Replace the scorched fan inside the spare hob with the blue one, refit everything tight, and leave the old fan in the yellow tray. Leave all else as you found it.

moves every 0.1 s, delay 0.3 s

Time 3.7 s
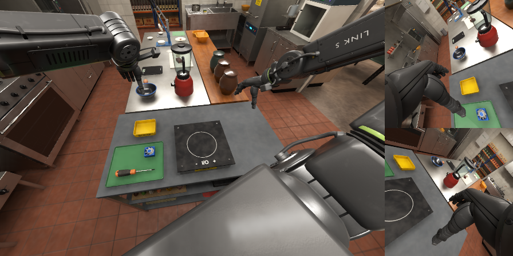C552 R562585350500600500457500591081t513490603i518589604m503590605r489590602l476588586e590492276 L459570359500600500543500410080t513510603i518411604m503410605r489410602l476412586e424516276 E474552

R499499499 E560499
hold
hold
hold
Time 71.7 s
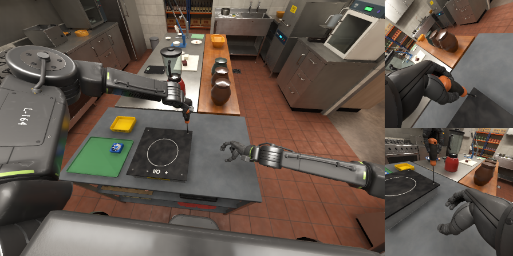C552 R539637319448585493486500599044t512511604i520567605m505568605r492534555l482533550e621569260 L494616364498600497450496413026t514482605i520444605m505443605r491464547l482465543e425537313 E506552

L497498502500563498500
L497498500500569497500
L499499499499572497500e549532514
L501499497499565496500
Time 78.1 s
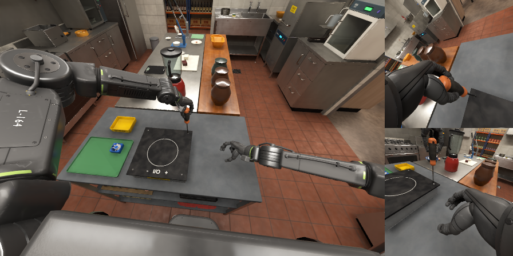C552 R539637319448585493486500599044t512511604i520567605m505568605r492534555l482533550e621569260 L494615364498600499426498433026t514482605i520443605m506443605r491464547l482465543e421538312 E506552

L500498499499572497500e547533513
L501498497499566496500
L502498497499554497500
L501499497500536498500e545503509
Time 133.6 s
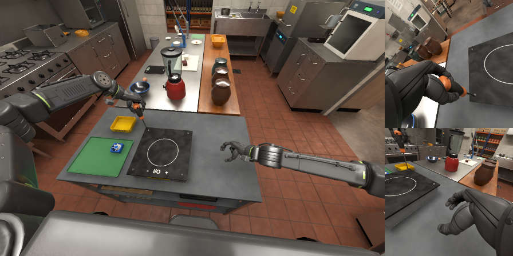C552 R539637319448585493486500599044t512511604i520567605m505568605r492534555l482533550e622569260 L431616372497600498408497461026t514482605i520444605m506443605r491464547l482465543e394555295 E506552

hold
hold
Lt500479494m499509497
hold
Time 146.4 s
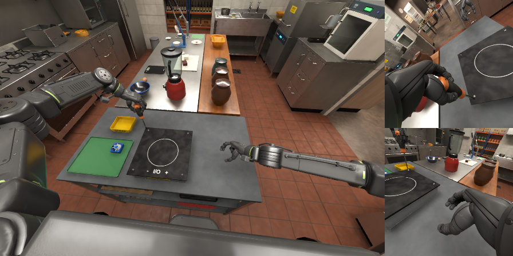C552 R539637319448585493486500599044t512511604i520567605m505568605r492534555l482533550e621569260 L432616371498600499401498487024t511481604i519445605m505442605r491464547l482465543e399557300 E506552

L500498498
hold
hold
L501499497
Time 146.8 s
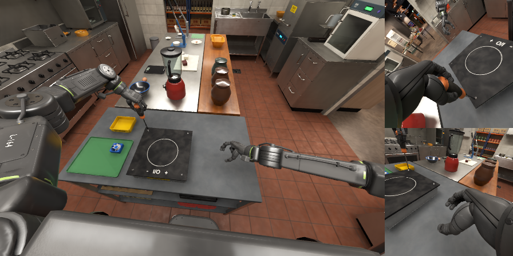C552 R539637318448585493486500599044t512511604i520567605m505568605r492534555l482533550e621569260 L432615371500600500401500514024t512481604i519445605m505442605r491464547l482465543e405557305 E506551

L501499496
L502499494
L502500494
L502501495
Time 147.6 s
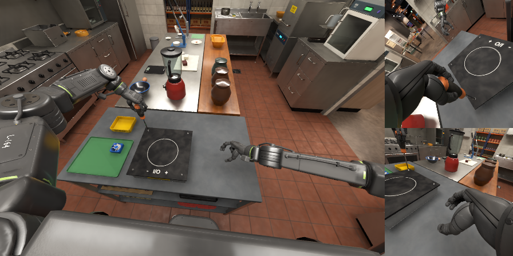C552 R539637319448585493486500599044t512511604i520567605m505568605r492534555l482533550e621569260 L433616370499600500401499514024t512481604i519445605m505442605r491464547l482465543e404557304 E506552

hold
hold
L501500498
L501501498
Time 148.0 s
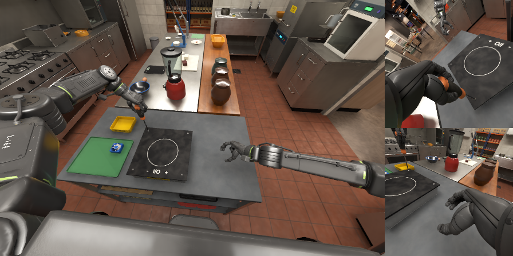C552 R539637319448585493486500599044t512511604i520567605m505568605r492534555l482533550e621569260 L433616369499600500401499514024t512481604i519445605m505442605r491464547l482465543e404557304 E506551

hold
hold
L500500498500496499500
L500500499500490499500
L501500499500479500500e484495489
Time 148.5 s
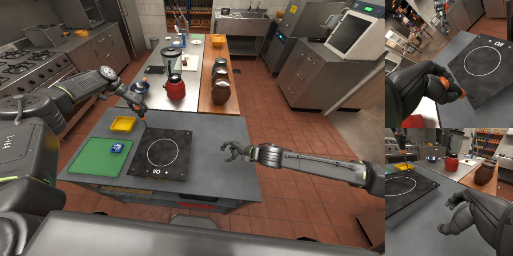C552 R539637319448585493486500599044t512511604i520567605m505568605r492534555l482533550e621569260 L433617369499600500401499514024t512481604i519445605m505443605r491464547l482465543e404557304 E506551

L502500499500468500500
L502500499500456500500
L502499499501447500500e468485471
L502499499501441500500
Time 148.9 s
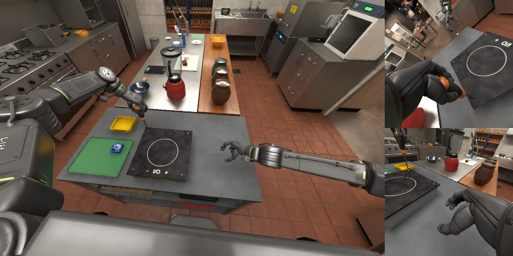C552 R539637319448585493486500599044t512511604i520567605m505568605r492534555l482533550e621569260 L433617370499600500400499500024t512481604i519445605m505443605r491464547l482465543e402557302 E506552

L503500500501439499500
L504500500501441498500
L504500500501444498500e496480494
L504500501501444499500e500490499
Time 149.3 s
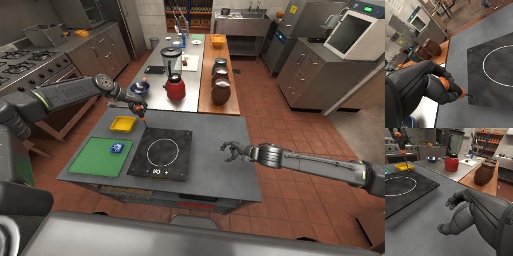C552 R539637319448585493486500599044t512511604i520567605m505568605r492534555l482533550e621569260 L433617370497600499416497446024t512481604i519445605m505443605r491464547l482465543e392552294 E506552

L502499502502442499500e506497507
L501499504503439500500
L499499505503438501500
L498499505502437501500
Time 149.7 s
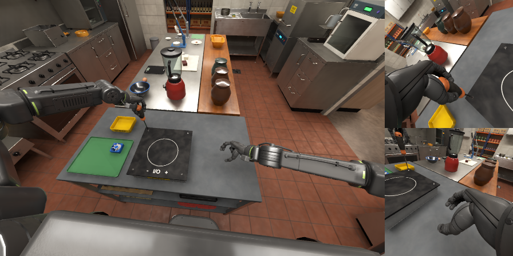C552 R539637319448585493486500599044t512511604i520567605m505568605r492534555l482533550e621569261 L434617370499600497465497407024t512481605i519446605m505443604r491464547l482465543e389546290 E506551

L498499504502437501500e532500531
L498499503501437501500e539495534
L498500501501437502500e547489536
L497499501500437502500t502479494i499506498m500510497e555482536
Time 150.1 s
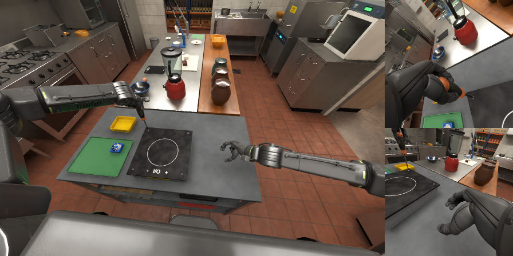C552 R539637319448585493486500599044t512511604i520567605m505568605r492534555l482533550e621569260 L435617372501600498531498405024t512481605i519446605m505443604r491464547l482465543e393546295 E506552

L496500500499437502500e562478534
L496500500499441502500e566477530
L496499499500447502500e563480524
L497499500500461501500e549487516
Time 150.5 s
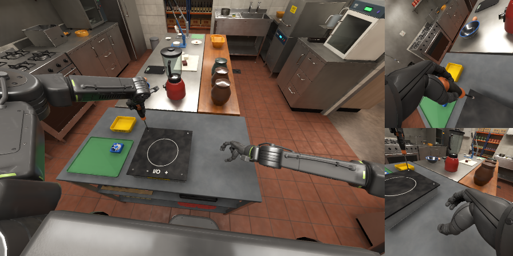C552 R539637319448585493486500599044t512511604i520567605m505568605r492534555l482533550e621569260 L434617373502600500584498446024t512481605i519446605m505443604r491464547l482465543e406543305 E506551

L498499500501477501500
hold
hold
hold
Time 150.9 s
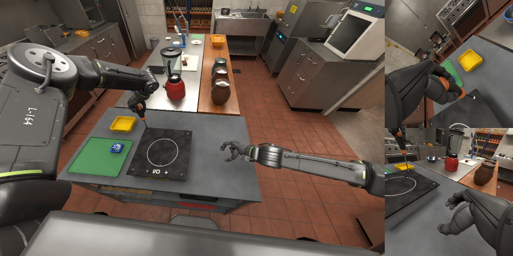C552 R539637319448585493486500599044t512511604i520567605m505568605r492534555l482533550e621569260 L432617373501600500600499497024t513481604i519445605m505443605r491464547l482465543e423536312 E506552

hold
L500498499499501500500
L500497499499503500500
L500494499500505500500
L500492498500507500500
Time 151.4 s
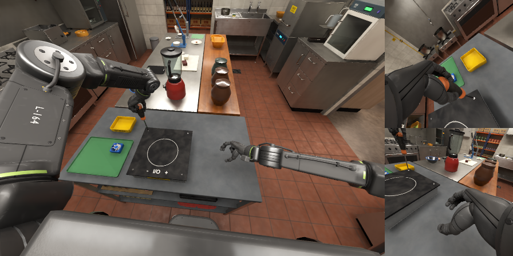C552 R539637319448585493486500599044t512511604i520567605m505568605r492534555l482533550e621569260 L433617373500600501600500503024t513481604i519445605m505443605r491464547l482465543e427535313 E506552

L500493497500515500500
L499495497500526500500
L499498497500543500500e467492485
L499500497500557499500e447504477
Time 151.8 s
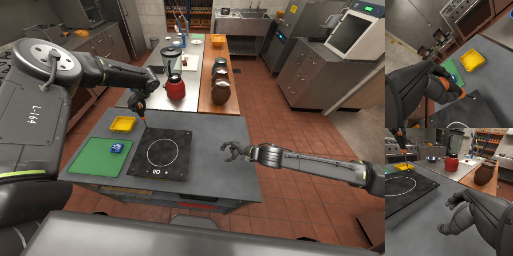C552 R539637318448585493486500599044t512511604i520567605m505568605r492534555l482533550e621569260 L433616372500600500600500498024t513481604i519445605m505442605r491464547l482465543e426534312 E506551

L500500496500567499500e431520468
L500499496500571499500e427533461
L500497497501573499500e432540457
L498496497502573500500t500480494m500511496
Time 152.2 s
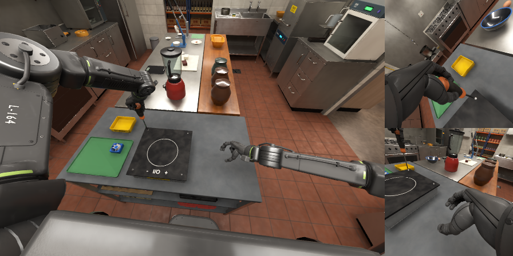C552 R539637318448585493486500599044t512511604i520567605m505568605r492534555l482533550e621569260 L432615372500600499592500460024t513481604i519445605m505442605r491464547l482465543e417531308 E506551

L497497497502572500500
L498498497502571499500e472517472
L499498498502567499500
L498498499502563498500
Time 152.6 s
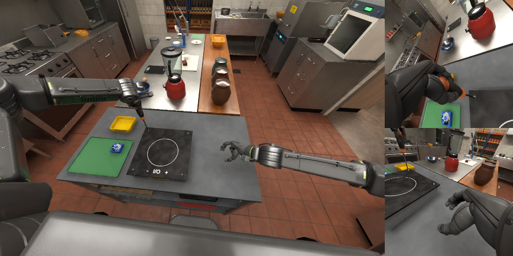C552 R539637319448585493486500599044t512511604i520567605m505568605r492534555l482533550e622569260 L434615371501600497535497406024t513481604i519445605m505442605r491464547l482465543e396541296 E506552

L498497500503561498500
L498497500502563498500e508519511
L500497499502566497500
L502497499501569497500
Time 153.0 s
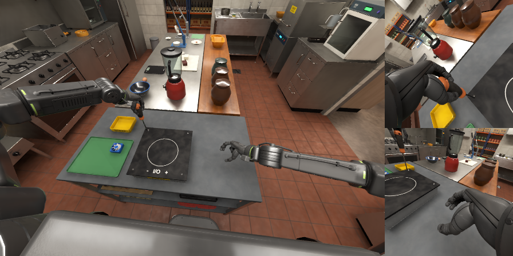C552 R539637319448585493486500599044t512511604i520567605m505568605r492534555l482533550e621569260 L433615370498600497461496408024t513481604i519445605m505442605r491464547l482465543e388546289 E506552

L503497498501569497500
L503498497501560497500
L503498496501547497500
L502499496500529499500
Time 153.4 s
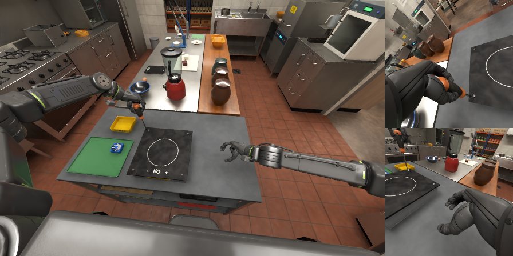C552 R539637319448585493486500599044t512511604i520567605m505568605r492534555l482533550e621569260 L432615371497600498411497455024t513481604i519445605m505442605r491464547l482465543e392553294 E506551

hold
L500499497
hold
hold
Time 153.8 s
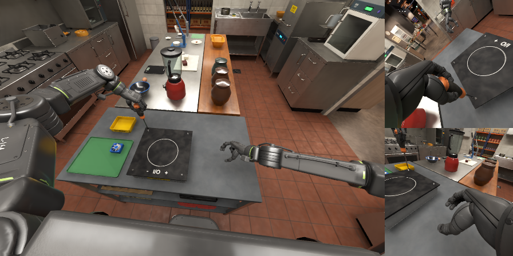C552 R539637318448585493486500599044t512511604i520567605m505568605r492534555l482533550e621569260 L432615370500600500401500510024t513481604i519445605m505442605r491464547l482465543e403557303 E506551

hold
hold
L500500498
L499502497501500500500
L498503497e501498501
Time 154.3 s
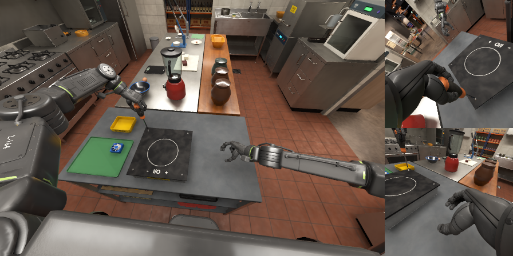C552 R539637319448585493486500599044t512511604i520567605m505568605r492534555l482533550e621569260 L433615370500600500401500515024t513481604i519445605m505442605r491464547l482465543e405557304 E506552

L498504498
hold
hold
hold
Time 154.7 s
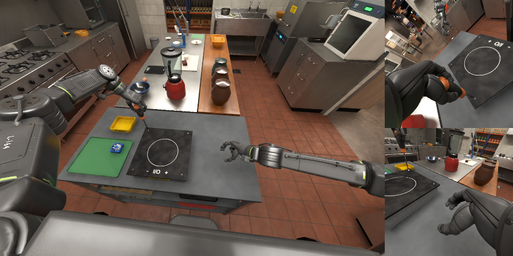C552 R539637319448585493486500599044t512511604i520567605m505568605r492534555l482533550e621569260 L432616370500600500401500515024t513481604i519445605m505442605r491464547l482465543e404557304 E506552

L501499498
hold
hold
L500500498
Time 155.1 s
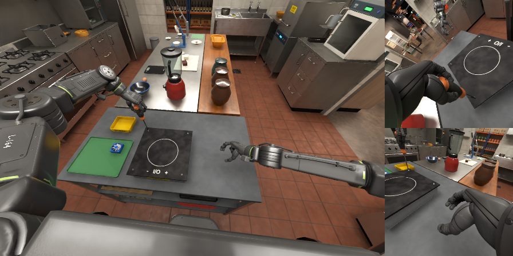C552 R539637319448585493486500599044t512511604i520567605m505568605r492534555l482533550e621569260 L432616370500600500401500515024t513481604i519445605m505442605r491464547l482465543e405557304 E506551

L500501498
hold
hold
hold
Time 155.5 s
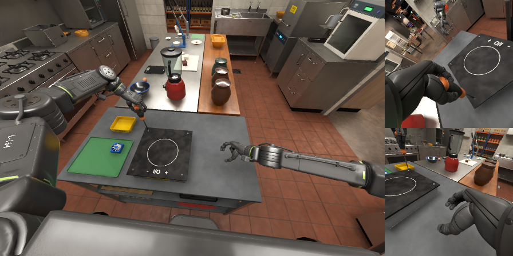C552 R539637319448585493486500599044t512511604i520567605m505568605r492534555l482533550e621569260 L432617370500600500401500515024t513481604i519445605m505442605r491464547l482465543e404557304 E506552

hold
L500500499
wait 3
L501500498500495500500
L501500498500489500500
L501500498500478500500
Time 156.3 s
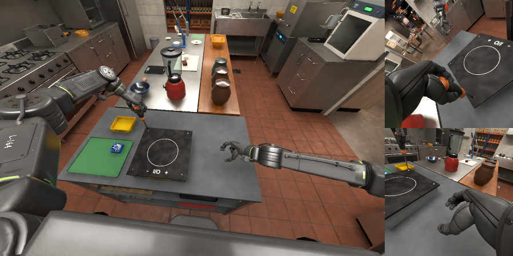C552 R539637319448585493486500599044t512511604i520567605m505568605r492534555l482533550e621569260 L432617370500600500401500515024t513481604i519445605m505442605r491464547l482465543e405557304 E506552

L501500498501468500500
L501500498501456499500
L501500498501447500500e467486470
L502500498500441499500
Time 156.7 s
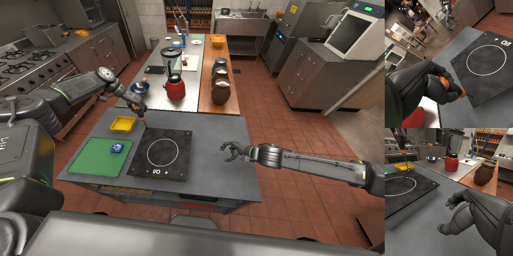C552 R539637319448585493486500599044t512511604i520567605m505568605r492534555l482533550e621569260 L432617370499600500400499500024t512481604i519445605m505442605r491464547l482465543e402557302 E506551

L503500498501439499500
L504500498501441498500
L504501498501443498500e494482492
L504501499501444499500e498493497
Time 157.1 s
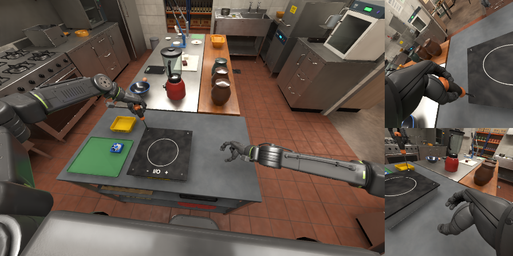C552 R539637319448585493486500599044t512511604i520567605m505568605r492534555l482533550e621569260 L432617370497600499416498446024t512481604i519445605m505442605r491464547l482465543e391553293 E506552

L503500500502442499500
L502500503502439500500
L501499504503437500500
L501500504502437501500e526499528
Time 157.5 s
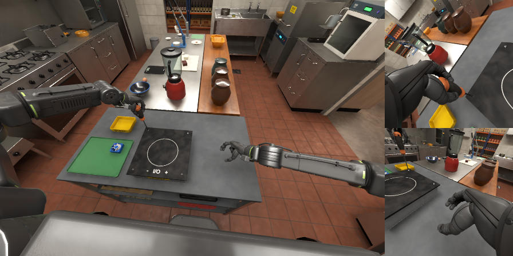C552 R539637319448585493486500599044t512511604i520567605m505568605r492534555l482533550e621569261 L433617370499600498464497407024t512481604i519445605m505442605r491464547l482465543e388547289 E506551

L500500503502437501500e533496533
L500500502501437501500e540492536
L499500502501437502500e548487538
L499501501500437502500e557478538
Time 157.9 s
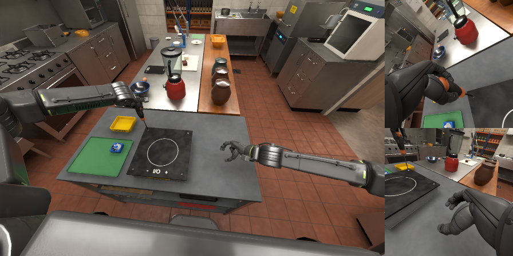C552 R539637319448585493486500599044t512511604i520567605m505568605r492534555l482533550e621568261 L434616371501600498531498405024t512481604i519445605m505443605r491464547l482465543e392548294 E506551

L498501501499437502500e566472536
L498500500500441502500e569471531
L497500501500447502500e566479525
L497499501500461501500t500480494i500506499e551488518
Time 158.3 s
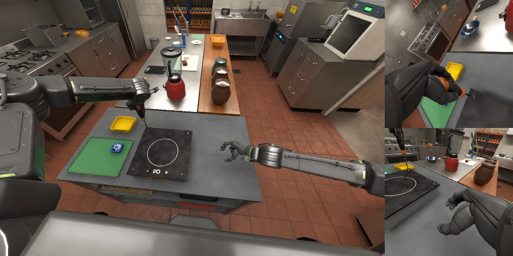C552 R539637319448585493486500599044t512511604i520567605m505568605r492534555l482533550e621569261 L434617372501600499584499446024t512481604i519445605m505443605r491464547l482465543e405544305 E506551

L498499501500476501500
hold
hold
L499500498500499500500
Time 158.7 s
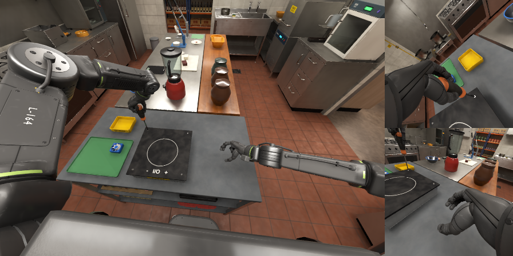C552 R539637319448585493486500599044t512511604i520567605m505568605r492534555l482533550e620569260 L433617372500600499600500497024t512481604i520445605m505443605r491464547l482465543e424536313 E506552

hold
hold
L500500499500502500500
L499499499500505500500
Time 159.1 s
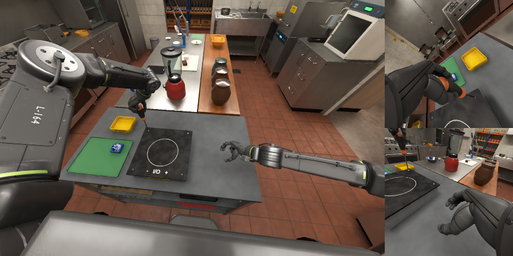C552 R539637319448585493486500599044t512511604i520567605m505568605r492534555l482533550e621569260 L433617372500600499600500503024t512481604i520445605m505442605r491464547l482465543e428535313 E506552

L499497499500506500500
L499495499
L499491498
L500488498
L500484498
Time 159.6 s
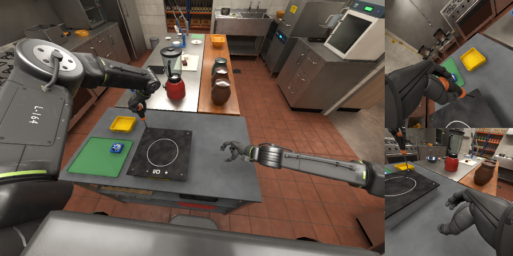C552 R539637319448585493486500599044t512511604i520567605m505568605r492534555l482533550e621569260 L433617372500600499600500499024t512481604i520445605m505442605r491464547l482465543e427534313 E506551

L500481499e502490498
L500483499e503490498
Le503494499
hold
